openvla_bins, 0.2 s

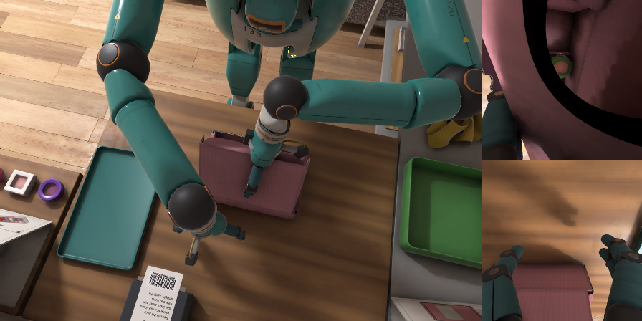R -67 152 763, 4 34 94, -98 -17 10, 120, tips 0 -69 145, 12 68 147, -12 68 146. L 24 33 756, -21 58 79, -18 77 -61, 60, tips 0 41 146, 12 -37 147, -12 -34 147. Base. Camera 817, -1 -39 -92

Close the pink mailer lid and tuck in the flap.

123 117 116 133 143 126 204 128 138 128 128 119 128 128 118 128 128 128 128 128 128 128 117 128 128 128 128 128 128 128 127 128 128 128 128
